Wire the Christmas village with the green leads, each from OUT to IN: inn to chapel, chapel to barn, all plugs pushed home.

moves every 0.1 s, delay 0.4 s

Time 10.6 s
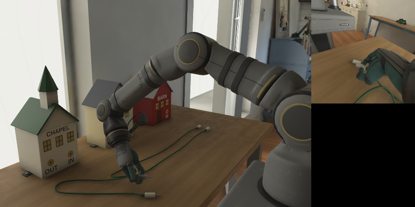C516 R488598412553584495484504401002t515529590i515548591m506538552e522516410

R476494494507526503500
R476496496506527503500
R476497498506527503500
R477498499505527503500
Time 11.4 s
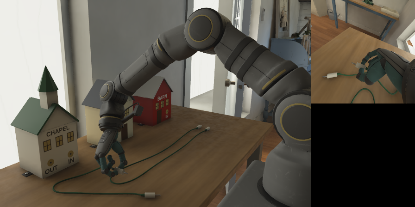C516 R473591407541589483435516426002t514528590i518548592m506538552e527504406

R481498507502527502500
R481498509502527502500
R482498510502527502500
R483498512501528502500
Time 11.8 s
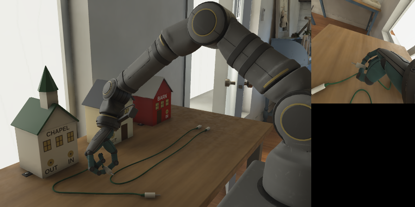C516 R466591407533591476416516448002t514528590i517547592m506538552e528501405

R484499513501528502500
R485499515500528502500
R486499516500527502500
R488499517500527502500
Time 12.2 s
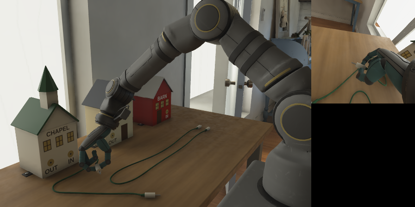C516 R460591410524592470405516474002t515528590i517547592m506538552e529499404

R489500518500527502500e500495494
R491500519500527502500t504512494i501489493e500496494
R492500520499527502500e500496495
R494501522499527502500e501497496
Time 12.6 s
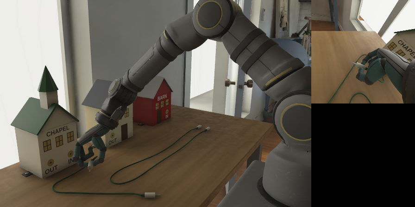C516 R455590414512593464401514503002t515528590i517547592m506538552e530497403

R495501522499528502500
R497502523499528502500
R498502524499528502500
R500502524499527503500
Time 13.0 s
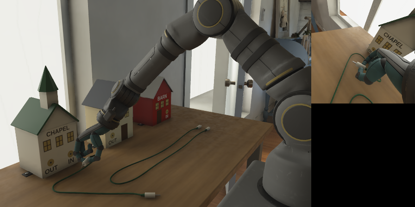C516 R452590419500593462406512531002t517528590i515547591m506538552e530496401

R501502525499527503500
R504503525499527502500
R505503526499527502500
R507504526499527502500
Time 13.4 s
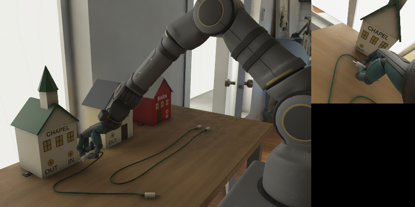C516 R450591426487592463418511557003t517528590i515547591m506538552e530495400

R508504526500527502500t500512495i502489494
R511505526500528502500
R512505525500527502500
R514505526500528503500
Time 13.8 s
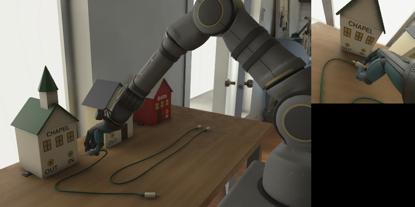C516 R451592434474591467437510577002t517528590i515547591m506538552e530495400

R516505526500527503500i501488492e497502498
R518505526501527502500e497502500
R519505526501527502500e496503499
R520505525502527502500i502489493
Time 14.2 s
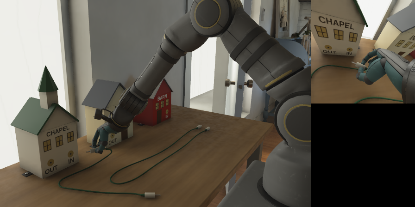C516 R453593442464590476462509592002t515528590i518547592m506538552e529495398

R521505525502527502500
R522504525503527502500
R523504526503527502500
R523503525504527502500
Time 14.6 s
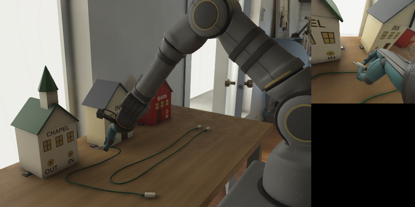C516 R458595451456589488490508599002t515528590i515547592m506538552e528496397

R523504525504527502500
R522504525505527502500
R520504525505527502500
R514505527504525502500
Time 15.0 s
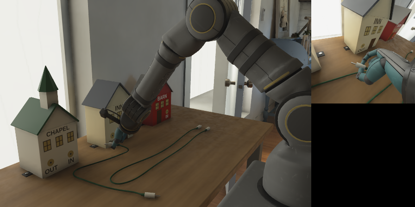C516 R465596459453588504518506598002t515528590i518547592m506538552e526497398

R507505527504523501500
R500505522502517500500t504512494i500488492
R496504516
R495503509
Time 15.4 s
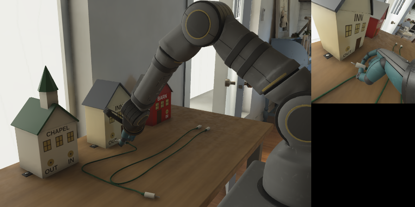C516 R471598467455587521545502589002t515528590i519547592m506538552e524500399

R496502506i502489494
hold
hold
Ri501488492
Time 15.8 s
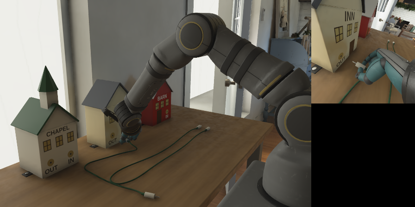C516 R472599474459586531560500580002t517528590i515547591m506538552e522505402

R500499500
hold
hold
Rt500512494i502489493
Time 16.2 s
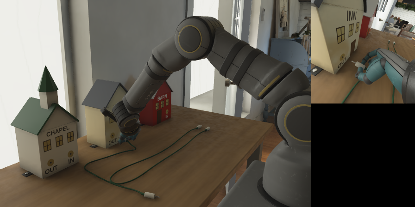C516 R471599475459586531560500580002t517528590i518547592m506538552e521507403

R500500501500499501500
R497500503500495501500
R494499506500489500500
R492499509500484500500
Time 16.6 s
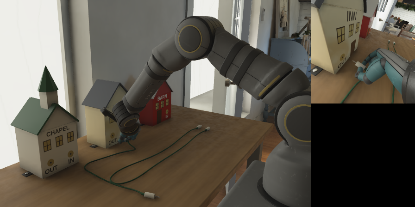C516 R471599475459586531560500580002t518528590i515547592m506538552e521507403

R491498510500483500500
R491499509500486500500
R491499508t502511495i500488492
R492499506
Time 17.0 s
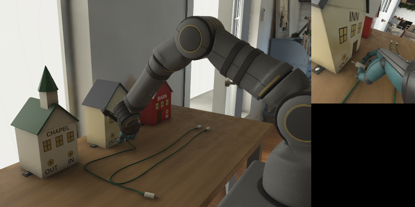C516 R470599476457586529555500583002t517528590i518547592m506538552e522507403

R493499505
R494499505
R495500504t500512495i502489493
R496500504
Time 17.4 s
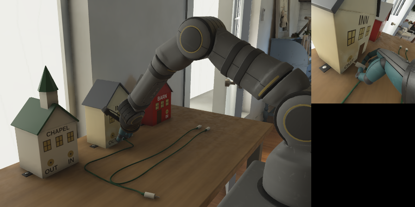C516 R467599478454586522543500590002t517528590i516547592m506538552e523507404

R496500503
hold
Rt503514493i501486490
Rt504516491i501484488
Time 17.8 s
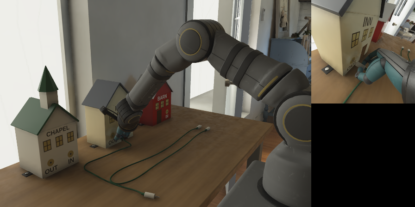C516 R465599480453586522543500590002t517528590i517547592m506538552e522509406

Rt505519489i502482487
R499499501t505521487i504481486
Rt506523485i505480484
Rt506524484i505479483
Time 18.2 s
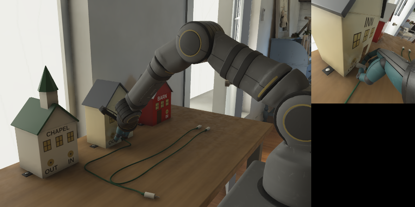C516 R465599480453586522543500590002t514528590i517547591m506538552e522509406

Ri505479484
R501500500
R504500498
R508500495
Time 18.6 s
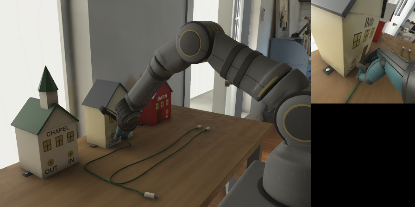C516 R464599480453586522543500591002t514528590i516547591m506538552e522509406

R512500492
R515500489t503520488i505482487
R516499489t501516492i503485490m500500499
R514500490t500511495i502488493
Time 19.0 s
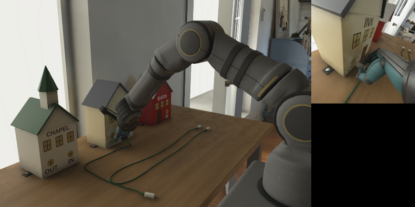C516 R465599480453586522542500591001t516529590i516547591m506538552e522509406

R511500493i502489493
R508500495
hold
hold
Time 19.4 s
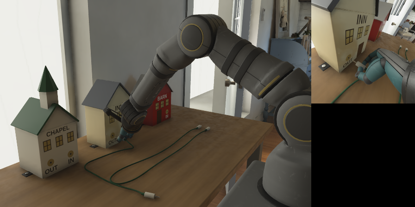C516 R469599477453586522543500591002t518529590i516547592m506538552e523506404

hold
hold
R497500503500506500500
R493501505499512500500
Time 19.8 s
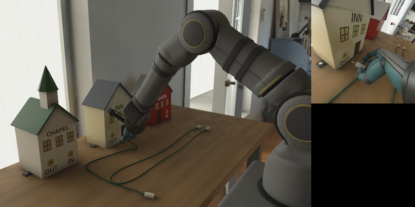C516 R471599475453586522543500590002t516528590i518547592m506538552e523504402

R489502507499517499500
R488502508498519499500
R489502507498514499500
R490501506
R492501506
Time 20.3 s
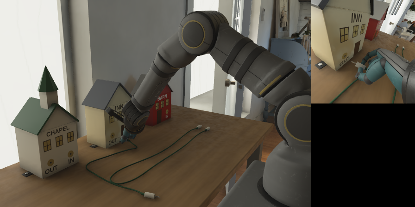C516 R471599476454586524546500589002t516528590i518547592m506538552e523505403

R493500505
R495500505
R495499504
R496499503
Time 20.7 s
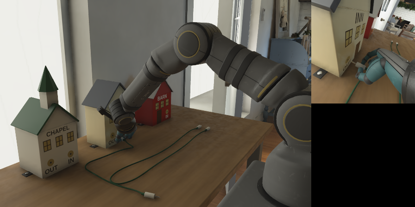C516 R467600478459587529560501580002t516528590i518547592m506538552e521511405

R496500503
hold
hold
R499499501t503513493i500487491m500500501
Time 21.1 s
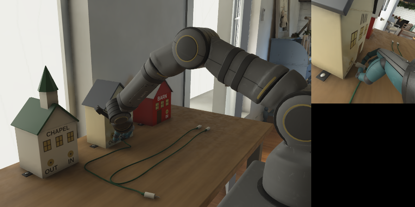C516 R465600479460587530561501579002t516528590i518547592m506538552e520513406

Rt503515492i501485490
Rt504518490i502483488
Rt504520488i503482486
Rt504522486i505481485
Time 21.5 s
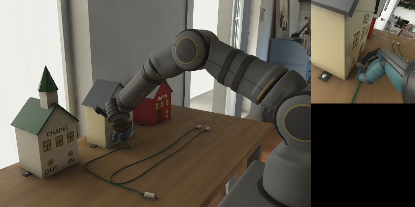C516 R465600480460587530561501579002t516528590i518547592m506538552e520514407

R500499501500501500500t504524484i505479483
R499498502
R497497503500503500500
R496497504500504500500
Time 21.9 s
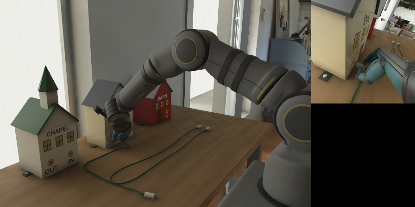C516 R464600480460587530561501580002t516528590i516547591m506538552e520514407

R494498504500506500500
R493499504500506500500
R493500504500506500500
R493499504500505501500
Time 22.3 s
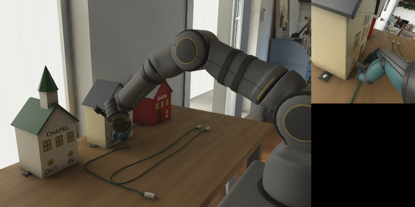C516 R464600480460587530561501579002t516529590i516547591m506538552e520514407

R492499505
R491499505
R490499506
Rt505522484
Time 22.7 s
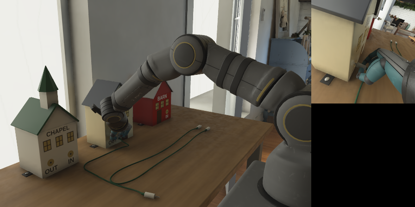C516 R463599481462587532566501575001t514529590i516547591m506538552e519517407

R491499505
hold
R494500503500499500500
hold
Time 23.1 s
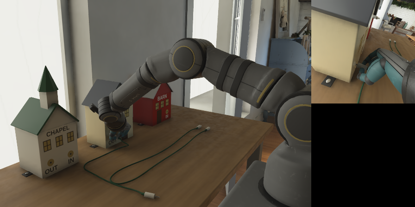C516 R462599481463586533568501573001t513529590i516547591m506538552e518519407

hold
R497500501
R500500500
R501500500
R501500499t505517490i504483489
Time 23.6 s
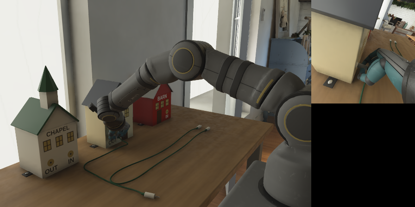C516 R461599482463586533568501573001t512529589i516547591m506538552e518520408

R500500500t501506497i501493497
R498500501t499500500i500500501
Rt499499500i500501500
Rt500499499i500501499
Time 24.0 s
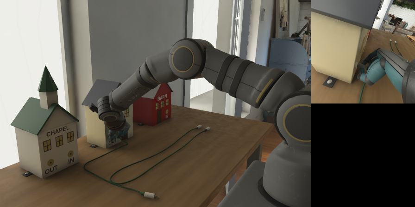C516 R462599482462586533568501573001t512529589i516547591m506538552e518519408

Rt500498499i500501499
Rt500494501i499506499m500500501
R502498499t501490503i499510500m500499505
R505496497t502494501
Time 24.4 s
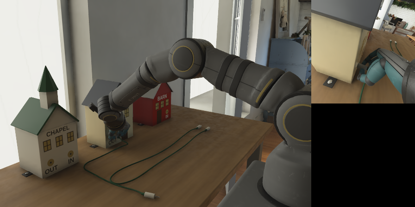C516 R461599482462586533568501574004t511527590i515549592m506538552e518519408

R510492493t502498500i499504500m500500505
R514490489500499500500m500500505
R516489488500495500500t501501500
R515489488500490500500m500499503
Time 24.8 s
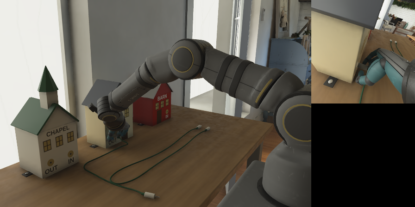C516 R461599482462586533568501574015t512520591i514557591m506537555e518519408

R512492491501483500500
R509494493501478501500
R507496495501474501500e510477491
R505496495500473501500
